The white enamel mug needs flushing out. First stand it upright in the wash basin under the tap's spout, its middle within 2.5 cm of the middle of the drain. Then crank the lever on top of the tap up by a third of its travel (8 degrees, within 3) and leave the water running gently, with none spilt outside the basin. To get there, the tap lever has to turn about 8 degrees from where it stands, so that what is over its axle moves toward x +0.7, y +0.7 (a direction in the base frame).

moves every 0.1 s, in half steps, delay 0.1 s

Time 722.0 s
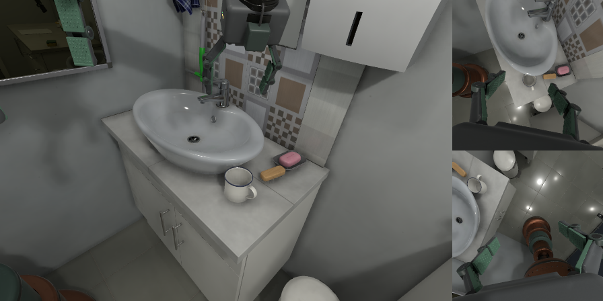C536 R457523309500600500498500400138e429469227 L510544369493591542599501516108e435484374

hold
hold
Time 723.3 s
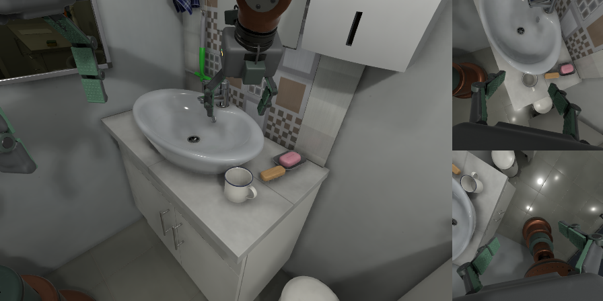C536 R457539309500600500499500400138e431487227 L511559369493591542599500515108e435498376

R499562499e508568500 L500562500e506560511
R499560499e510570498 L500562500e506560511
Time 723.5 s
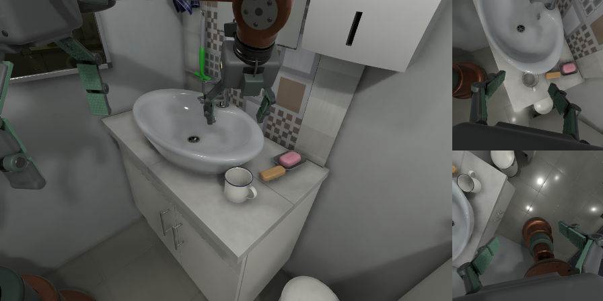C536 R457543309500600500499500400138e432492227 L511564369493591542599500515108e436503377

R500558500e510566498 L500560500e506556511
R500552500e508560500 L500552500e506552511
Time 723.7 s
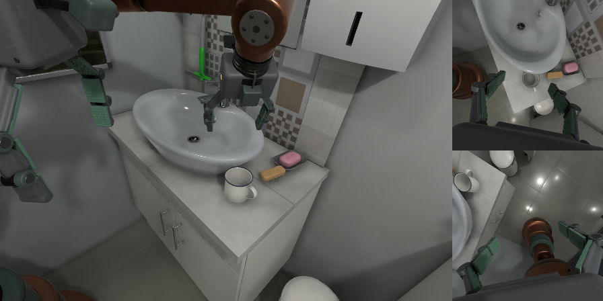C536 R457548309500600500498500400138e433497227 L511569369493591542599500515108e436507378

R499556501e510562498 L499556499e508552512
R499560501e511564500 L499558499e508556512
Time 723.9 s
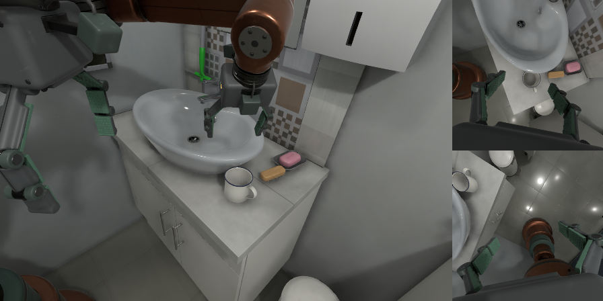C536 R457552309500600500498500400138e433502227 L511573369493591542599500515108e437511379

R500558500e511564500 L500556500e508556512
R500556500e510562498 L500556500e508554512
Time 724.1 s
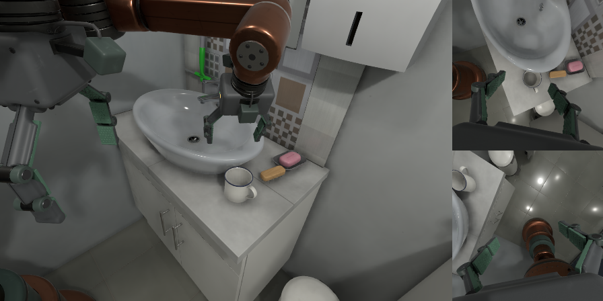C536 R457557309500600500499500400138e434507226 L511578369493591542599500515108e437515380

R500550500e510556498 L499550501e509548511
R499546499e510554498 L497548500e508546512
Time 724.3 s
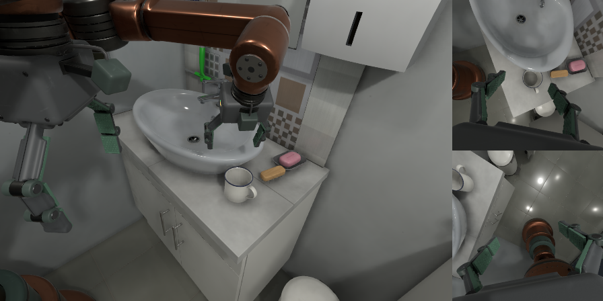C536 R457561309500600500498500400138e435511226 L511582369493591542599500515108e438519381

R499548499e513552498 L497548500e508546512
R499544499e510550498 L500544500e508544512
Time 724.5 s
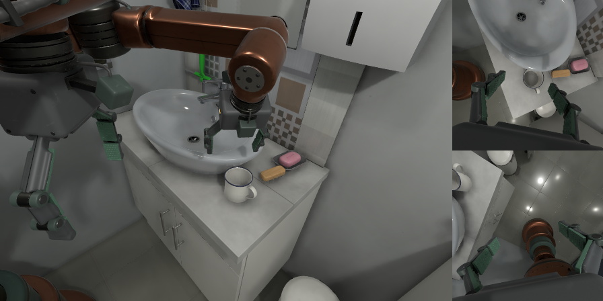C536 R457564309500600500498500400138e436515226 L511585369493591542599500515108e438523382

R499550499e513556498 L500548500e509548514
R499548499e514560499 L500546500e508550515
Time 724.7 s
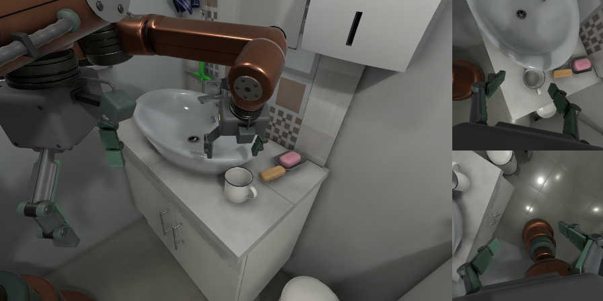C536 R457568309500600500499500400138e436519226 L511589369494591542599500515108e439526383

R499544499e514558499 L497542500e509546517
R500532500e513548501 L497530500e506536514
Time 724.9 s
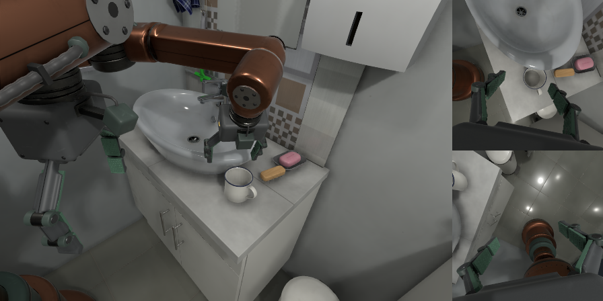C536 R457572309500600500498500400138e438524226 L511593369494591542599500515108e440530385

Le505522510
R496506502
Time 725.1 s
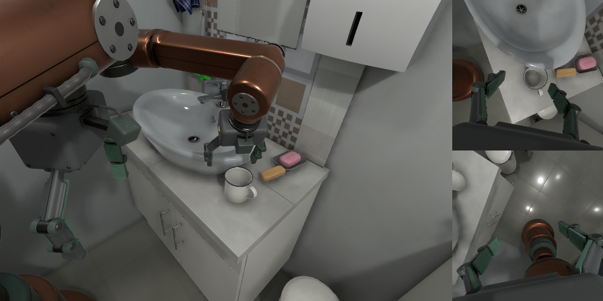C536 R457574309500600500498500400138e438527226 L511595370493591542599500515108e440532386

hold
R497502500
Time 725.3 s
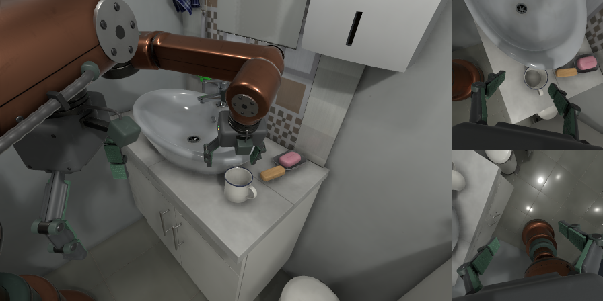C536 R457574309500600500498500400138e439528226 L511594369493591542599500515108e440532386

L500502500
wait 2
L514518502
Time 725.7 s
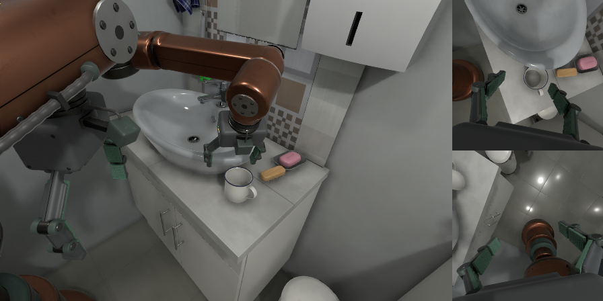C536 R457574309500600500498500400138e439528226 L511595369493591542599500515108e440533386

L529536507
L542562514
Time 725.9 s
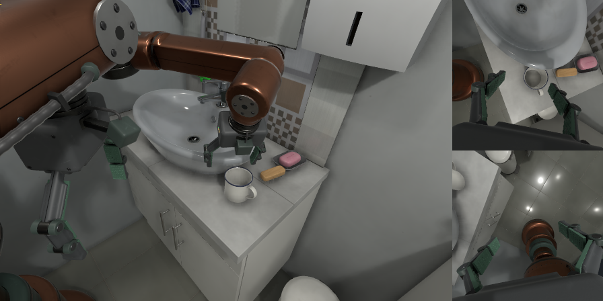C536 R457574309500600500498500400138e439528226 L511596370493591542599500515108e441534384

L546580521500498500500
L535590527
